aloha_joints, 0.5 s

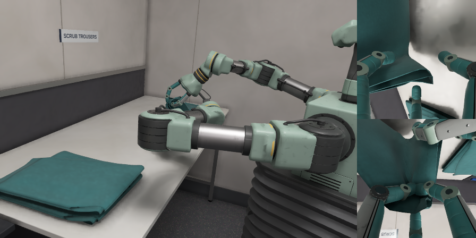R joints 103 11 -86 89 94 -82 16, 618 85 1035, 58 34 -74, -12 93 34, 0, tips 0 -7 142, 4 1 140, -12 5 144. L joints 89 38 -95 127 61 -92 142, 567 101 910, 77 -17 -61, -63 -37 -68, 76, tips 0 47 147, 39 -23 147, -39 -23 147. Torso joints 260. Base. Camera -71 840 1299, 62 -73 -31, -74 -67 8
[1.551, 0.661, -1.650, 2.218, 1.072, -1.613, 2.482, 0.53, 0.000, 0.047, 0.147, 0.039, -0.023, 0.147, -0.039, -0.023, 0.147, 1.805, 0.200, -1.496, 1.553, 1.638, -1.434, 0.280, 0.00, 0.000, -0.007, 0.142, 0.004, 0.001, 0.140, -0.012, 0.005, 0.144, 0.260, 0.000, 0.000, 0.000]

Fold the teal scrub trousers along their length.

[1.537, 0.627, -1.649, 2.084, 1.031, -1.504, 2.383, 0.50, 0.000, 0.044, 0.147, 0.039, -0.022, 0.146, -0.038, -0.022, 0.146, 1.797, 0.202, -1.500, 1.560, 1.626, -1.430, 0.285, 0.19, 0.000, 0.014, 0.128, -0.022, -0.013, 0.117, 0.021, -0.012, 0.115, 0.265, 0.000, 0.000, 0.000]
